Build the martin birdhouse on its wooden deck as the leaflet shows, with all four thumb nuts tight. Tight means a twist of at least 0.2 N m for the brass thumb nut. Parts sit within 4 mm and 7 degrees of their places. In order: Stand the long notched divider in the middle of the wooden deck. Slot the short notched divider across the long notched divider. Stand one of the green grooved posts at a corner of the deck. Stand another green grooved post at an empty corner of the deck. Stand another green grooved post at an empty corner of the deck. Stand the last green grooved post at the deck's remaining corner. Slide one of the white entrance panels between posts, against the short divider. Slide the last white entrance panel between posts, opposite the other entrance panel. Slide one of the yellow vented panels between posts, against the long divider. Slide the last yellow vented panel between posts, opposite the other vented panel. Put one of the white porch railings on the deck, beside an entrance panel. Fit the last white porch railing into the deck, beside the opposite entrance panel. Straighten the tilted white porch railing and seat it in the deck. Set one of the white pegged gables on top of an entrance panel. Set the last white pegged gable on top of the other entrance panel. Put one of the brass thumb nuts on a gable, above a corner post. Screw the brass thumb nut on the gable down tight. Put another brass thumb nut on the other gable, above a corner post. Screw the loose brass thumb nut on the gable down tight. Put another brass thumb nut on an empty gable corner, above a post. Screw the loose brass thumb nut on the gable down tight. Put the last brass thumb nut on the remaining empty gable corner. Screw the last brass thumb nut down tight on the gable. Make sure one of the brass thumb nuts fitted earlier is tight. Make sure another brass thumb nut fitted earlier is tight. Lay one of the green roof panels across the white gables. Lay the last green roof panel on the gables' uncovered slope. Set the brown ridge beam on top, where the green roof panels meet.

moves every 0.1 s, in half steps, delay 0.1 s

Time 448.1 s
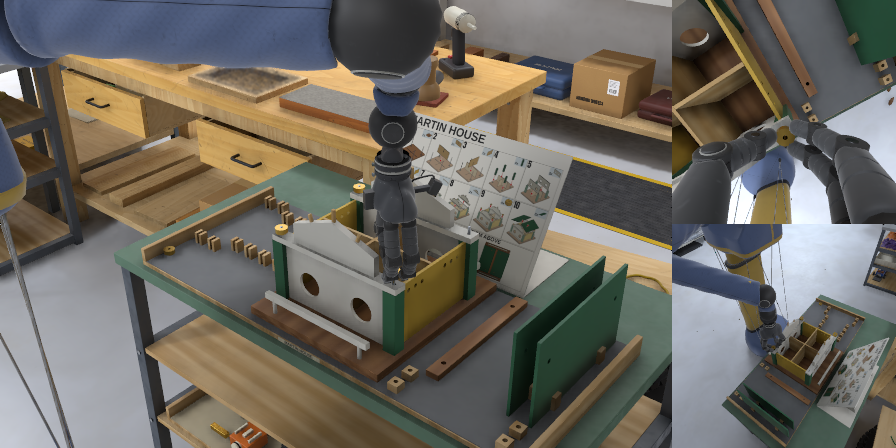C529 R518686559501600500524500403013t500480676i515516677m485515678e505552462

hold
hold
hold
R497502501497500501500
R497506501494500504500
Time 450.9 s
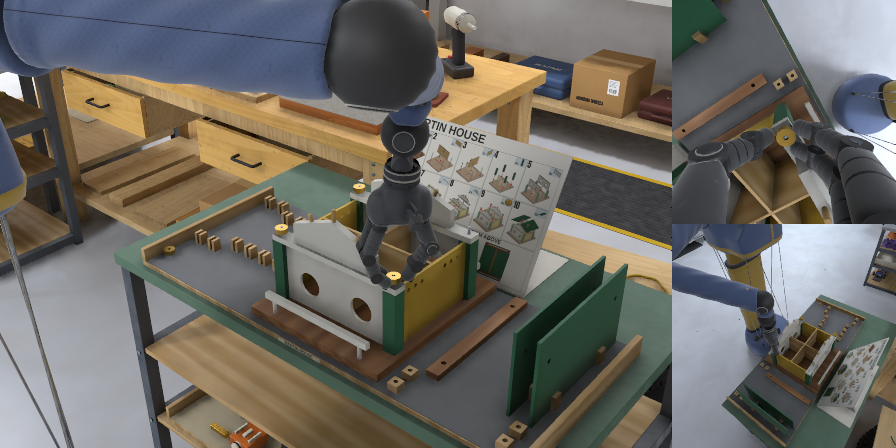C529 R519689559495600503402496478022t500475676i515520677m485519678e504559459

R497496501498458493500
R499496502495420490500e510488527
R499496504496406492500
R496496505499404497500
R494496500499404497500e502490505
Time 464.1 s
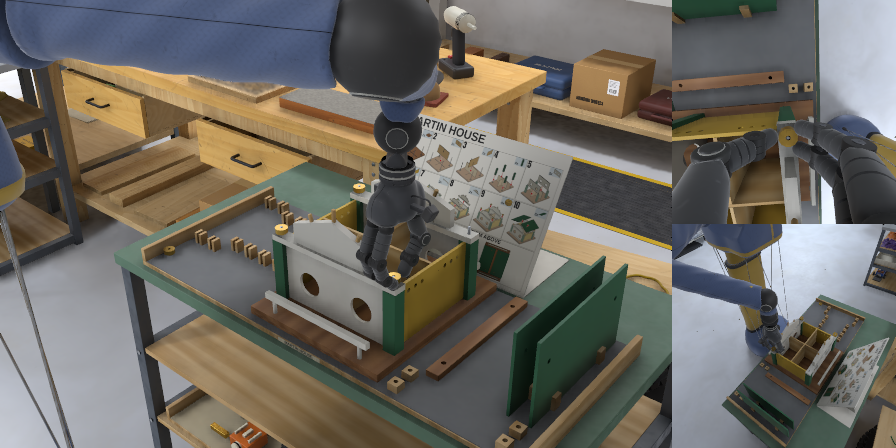C529 R519689560500600499435499424019t500480675i515522677m485523677e506557463

R495494502501404498500m500499500
R494494500500406500500e501486504
R492496499500412500500t500500502i500502501m500496500
R494496500500440500500t500501502m500495500
R496498501500472500500m500501501
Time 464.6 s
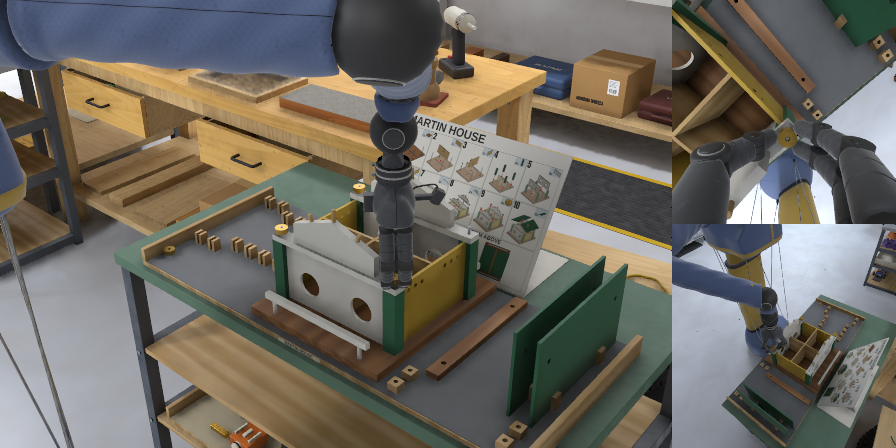C529 R518689560501600500516499401019t500480676i515522678m485522678e506554464

R497498501500490500500t500502499i500497499m500498499
Rt500506497i500493498m500494498
Rt500503498i500495499m500495498
Rt500504498i500495499m500494498
R497496501500506500500t500506498i500494499m500493498
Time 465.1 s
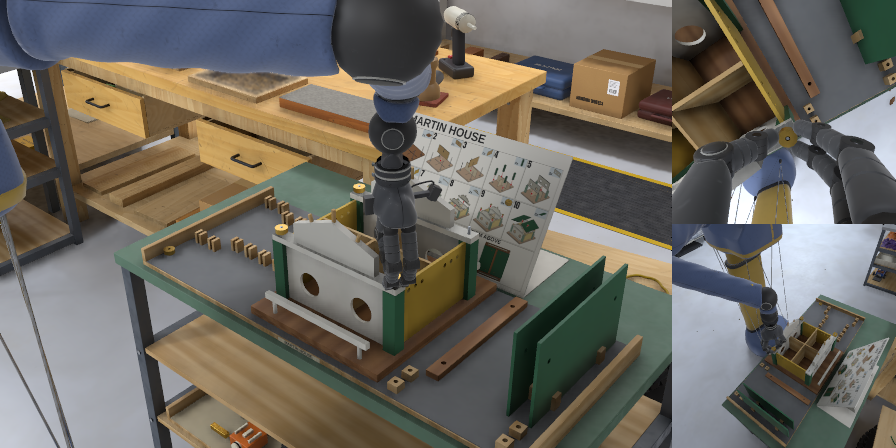C529 R518689560501600499523499403016t500482675i515521677m485520678e506554464

R500496500500540500500t500507497i500493498m500492497
R500496500500576500500t500509497i500492498m500490497
R502496501500592500500t500511496i500491497m500489497e501510498
R503496499501594498500
R501496498501594498500m500489496
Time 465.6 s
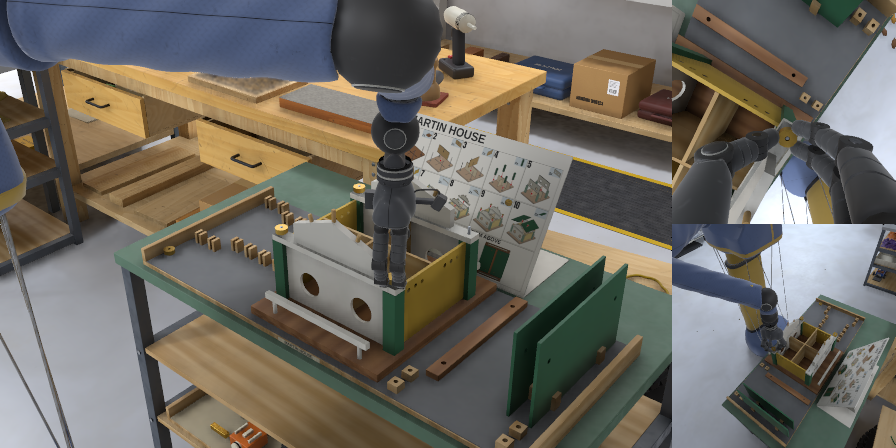C529 R519689560501600499459500409014t500483675i515519677m485520678e506556463

R501496498500594500500e499510496
R501496498500594500500t500506498i500495499m500494498
R501496498498594499500t500501500i500499500m500499500
R499496497500570500500t500499500i500501500m500502500
R497496501500498500500t500497500i500502500m500502500e499498497
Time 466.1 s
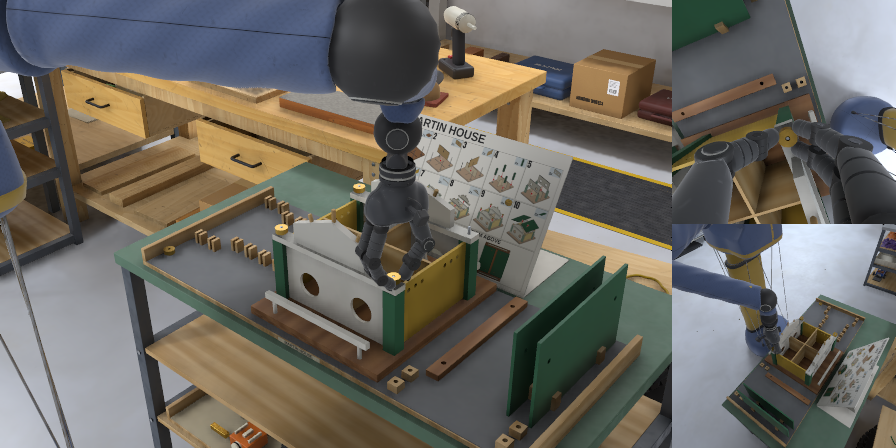C529 R519689559500600499405500470016t500482676i515520678m485521678e505559461

R497498503500432500500i500502500m500502500e503490510
R494498504501406498500
R495496502501404498500
R494496500500404500500i500501499e504492506
R493498502500404500500i500500499m500501499
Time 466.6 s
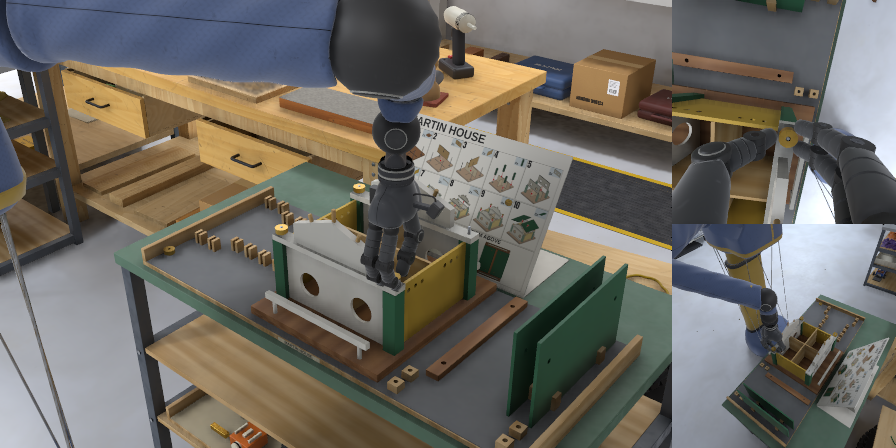C529 R519689560500600499455500410021t500479676i515523678m485523678e506556463

R492496504500406500500t500498500i500499500
R491496501500408500500t500501501m500499500e501490503
R494496500500432500500t500502501i500497501m500501501
R496496499500468500500i500496501
R498496499500520500500t500502500i500495500m500501500
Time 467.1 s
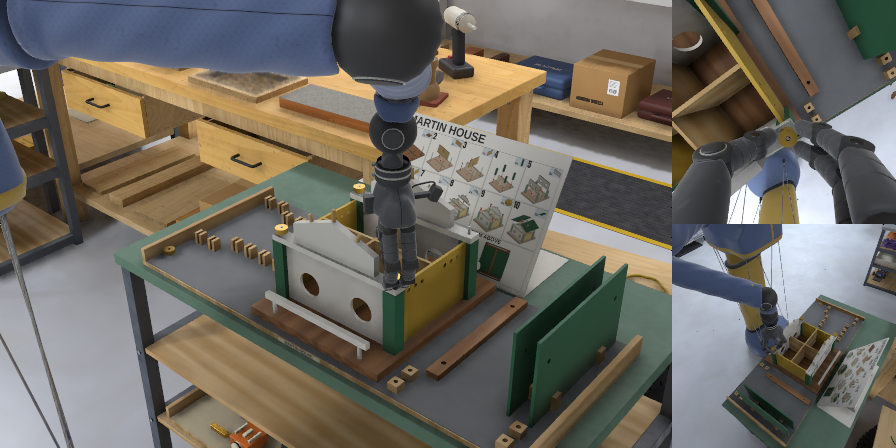C529 R518689560501600500522499402019t500480677i515521678m485524678e506554464

R500496500500568500500t500502499i500498499m500497499
R501498498500590500500t500506497i500496498m500493498e501512498
R501498498500594500500t500511496i500494497m500490497
R500496500499596497500t500513495i500492497m500490497
R499496497499596497500
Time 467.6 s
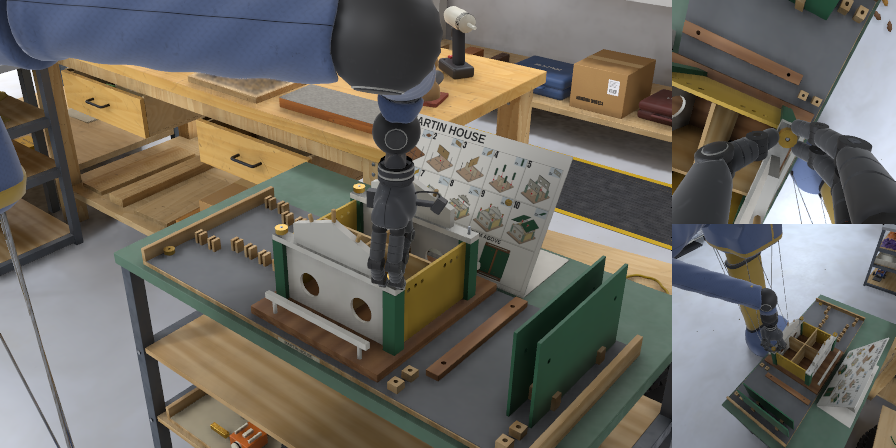C529 R519689560501600499446500416013t500483676i515518677m485521677e506557463

R499496497500594500500t500507497i500495498m500494498e498506493
R499496497500594500500t500501500i500499500m500499500
R498496499500580500500t500498500i500501500m500501500
R497496501500512500500t500497500i500503500m500502500
R497496503500442500500t500497500m500503500e504492508
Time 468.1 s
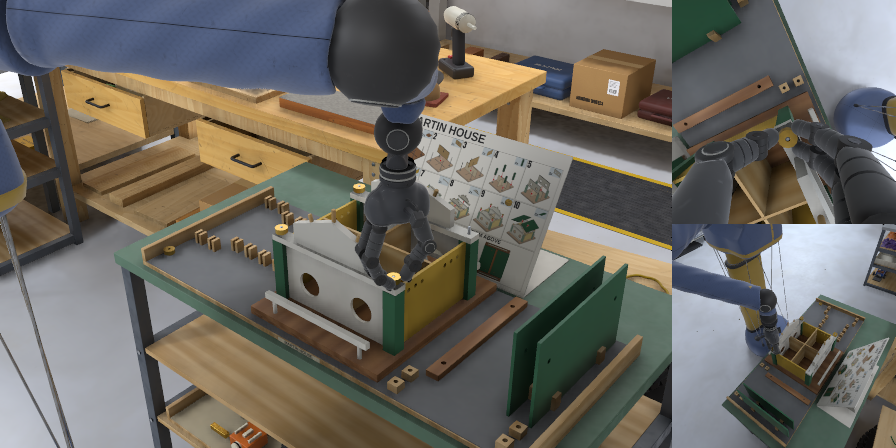C529 R519689559500600499406500465017t500481676i515520678m485522678e505559461

R494496504500410500500
R494496504500404500500i500501500
R495496502500404500500m500499500e504492508
R493498502500404500500m500497500
R491498501500404500500
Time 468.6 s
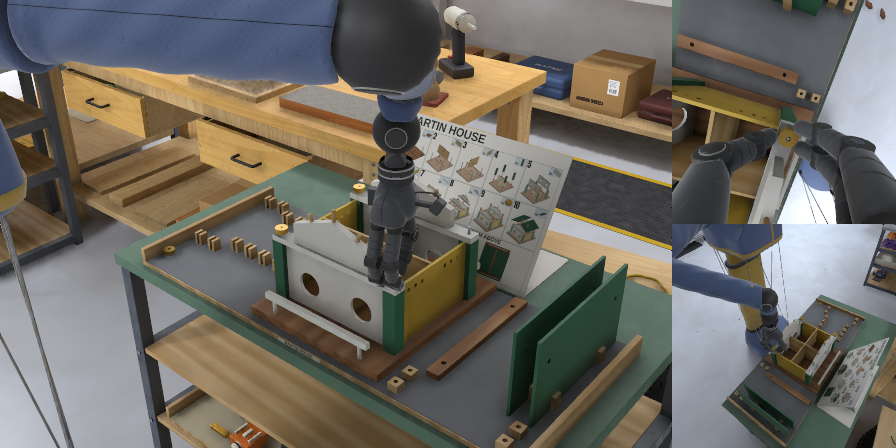C529 R519689560501600499469499405021t500479676i515522678m485524678e506556463

R492498499500406500500m500499500e501492504
R494496500500428500500t500502500i500496500m500496500
R496496501500460500500m500496500
R497496501500484500500m500496500
R497496501t500502499i500498499m500499499
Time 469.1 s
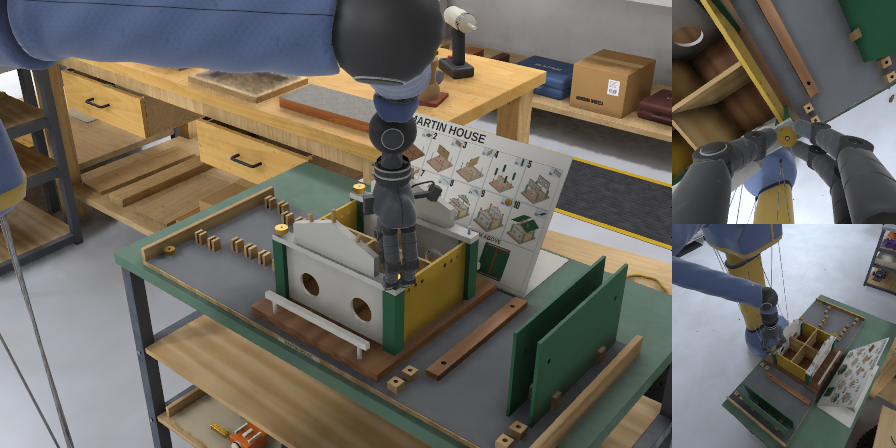C529 R518689560501600499524499403017t500480676i515521678m485520678e506554464

Rt500507497i500495498m500495498
Rt500512495i500491496m500491496
Rt500512495i500490496m500490496
Ri500490497m500489497
Rt500511496
R497494501m500490497
hold
R497494501
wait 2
R499494502501540498500
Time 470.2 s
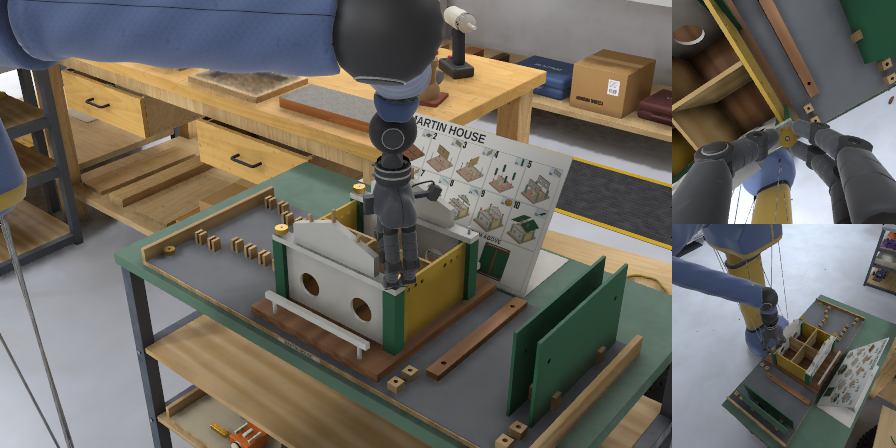C529 R518689560501600499523499403014t500483675i515519678m485519678e506554464

R501494503501580498500
R502494501500594500500e499510496
R503494499500596500500
R503494499501596498500e498508493
R501494498501596498500
